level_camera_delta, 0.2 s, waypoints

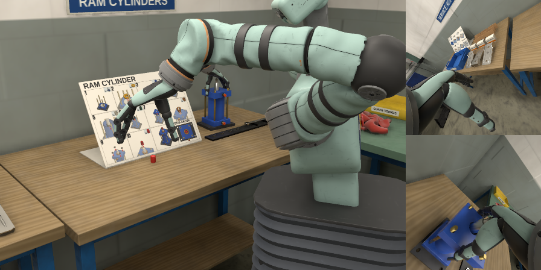R 59 427 1777, 0 100 0, 81 0 59, 81, tips 13 -4 104, 18 94 100, 4 94 102. L -99 267 754, 0 100 0, 100 0 2, 81, tips 13 10 103, 18 -89 104, 3 -90 105. Base. Camera 576, 0 33 94, 100 -1 0

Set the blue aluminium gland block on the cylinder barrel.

R500501500500500500500t500499500i500502499m500502499 L500500500 B500500500
